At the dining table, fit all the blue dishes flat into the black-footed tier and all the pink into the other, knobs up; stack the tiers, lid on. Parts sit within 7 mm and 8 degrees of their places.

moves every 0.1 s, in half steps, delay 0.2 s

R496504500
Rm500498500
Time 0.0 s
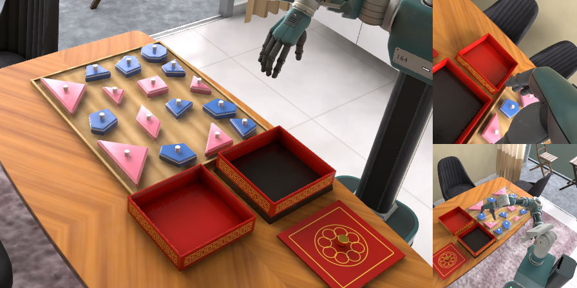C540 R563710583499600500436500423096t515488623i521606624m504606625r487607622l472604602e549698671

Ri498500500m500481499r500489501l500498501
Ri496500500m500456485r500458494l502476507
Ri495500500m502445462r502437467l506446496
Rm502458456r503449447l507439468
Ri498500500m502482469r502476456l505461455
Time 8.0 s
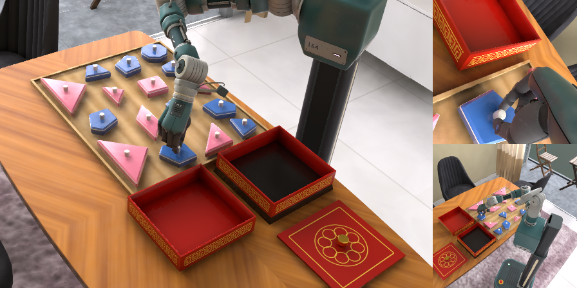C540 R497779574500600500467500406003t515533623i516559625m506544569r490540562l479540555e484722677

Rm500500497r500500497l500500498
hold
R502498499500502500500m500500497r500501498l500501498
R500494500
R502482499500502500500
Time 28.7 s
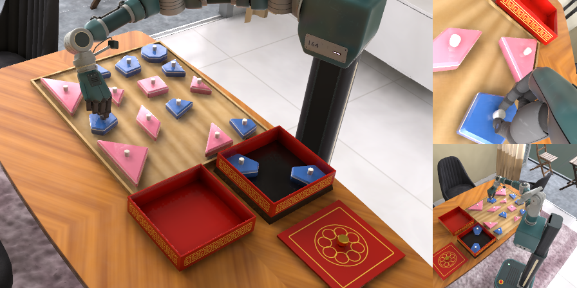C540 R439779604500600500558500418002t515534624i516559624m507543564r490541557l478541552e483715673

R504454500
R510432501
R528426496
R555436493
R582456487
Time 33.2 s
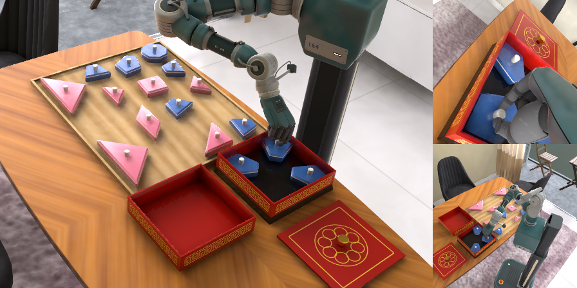C540 R568774584498600500559501420003t515534623i516560624m507544563r490542556l478542551e486719648

hold
hold
R503502501
hold
R503502501
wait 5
Rt501505499i500496499r500501500
Rt500501500i500499500r500501500
Rt500499500i500501500r500499500
Rt500499500i500501500r500499500
Rt500498500i500502500
Rt500499500i500501500
R503498501
R503486501t500498500i500501500m500500503r500500503l500499503
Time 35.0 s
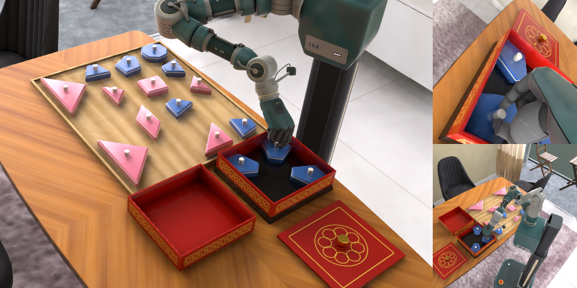C540 R568776584498600500559501420006t515532624i516562625m507544563r490542556l478542551e486720648

R503472501t500496500i499504500m500499504r500499503
R501460502i499504501m499499508r500499507l501498506
R491454504t500497501l500499503
R468462509500502500500l500500503
R443478518500504500500m500501503r500500502l500500502
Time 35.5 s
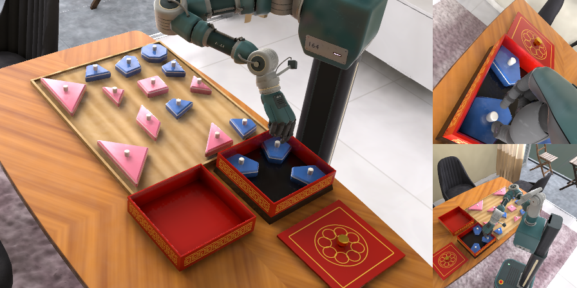C540 R568769584498600500559501420011t515528624i515566625m506543569r490541561l478540556e485717648

R417492527500506500500m500500502r500500502
R404500531500506500500m500500502r500500502
R400502536500508500500m500500502l501500501
R399502539501508502500i500500499
R399502543503508501500
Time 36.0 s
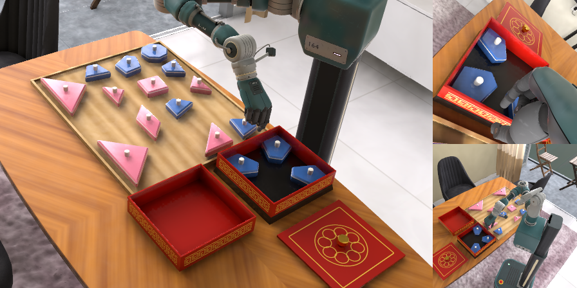C540 R549764590499600499556500417013t515527625i515566626m506543573r490540565l478540558e482710669

R402502547502506499500l500499501
R402502551500506500500i500501501
R404502555500508500500
R408500557501508502500
R410500560501506502500i500499500
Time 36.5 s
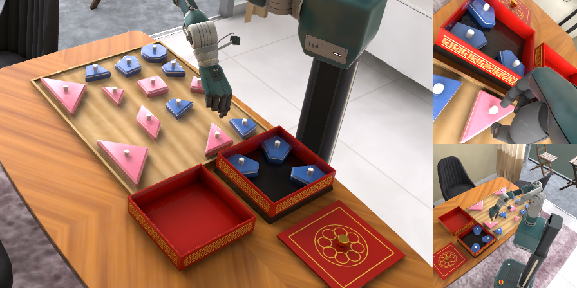C540 R522764602499600500550500413013t515527625i515567625m506543574r490541566l478539560e487707698

R411502565501506502500
R413502568500508500500e538492563
R416500569500508500500e537496557
R418500572502508499500e535498551
R421500577503508501500e535498544
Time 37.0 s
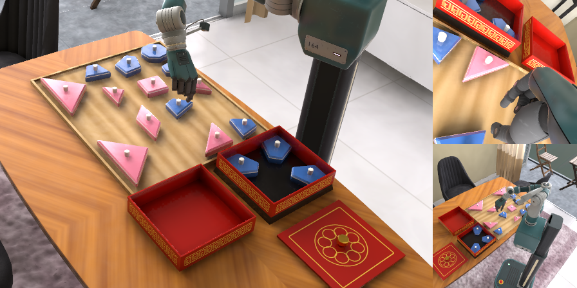C540 R496764621499600499543500410013t515527625i515567626m506543574r490541566l478539560e499703720

R425502579501508502500
R427502583500506500500
R430502583500506500500
R434500586502508499500
R436500589503508501500
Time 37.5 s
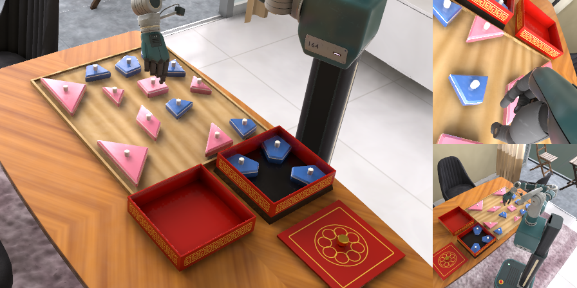C540 R475764642500600499537499407013t515527625i515567626m506543574r490541566l478539560e508702729

R438500592501508502500e519506519
R441502593500508500500e518510517
R445502592500508500500
R450502592502506499500
R457510585503506501500
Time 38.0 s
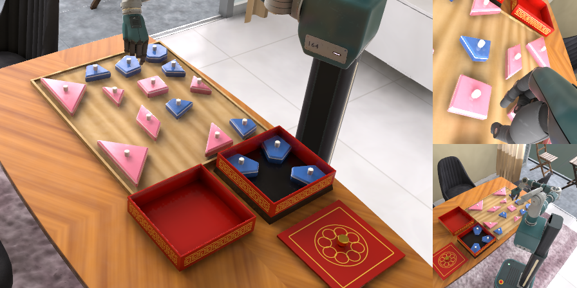C540 R459764666500600499530499405013t515527625i515567626m506543574r490541566l478539560e513703734

R466520569
R479528542501502502500
R490528518
R499518506
hold
